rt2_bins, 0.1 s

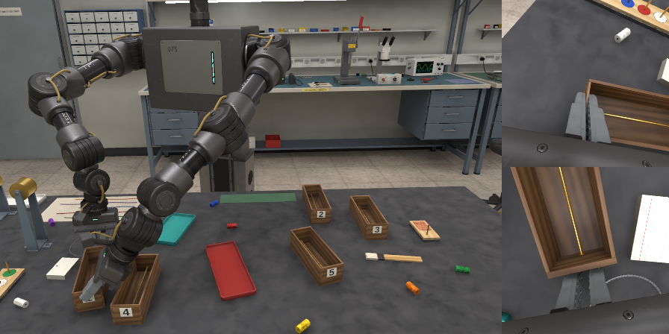R 557 -104 24, 13 5 -99, 53 -85 3, 11. L 728 3 47, 35 -57 -75, -85 -53 0, 3. Base. Camera 1261 596 635, -87 -31 -37, -33 94 -2

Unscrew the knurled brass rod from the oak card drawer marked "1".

0 128 129 128 102 113 130 255 128 128 128 128 128 128 255 128 128 128
